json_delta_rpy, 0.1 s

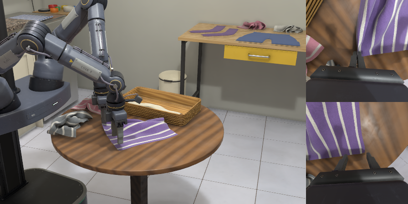R 576 -54 45, 0 0 -100, 77 -64 0, 59. L 430 70 33, 0 0 -100, 64 -77 0, 2. Camera 1275 -1134 731, -42 82 -39, 89 45 0

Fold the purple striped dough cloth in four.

{"right": {"position": {"x": 0.1, "y": 1.3, "z": -5.3}, "rotation": {"roll": 0.0, "pitch": 0.0, "yaw": 0.4}}, "left": {"grip": 0.00}}
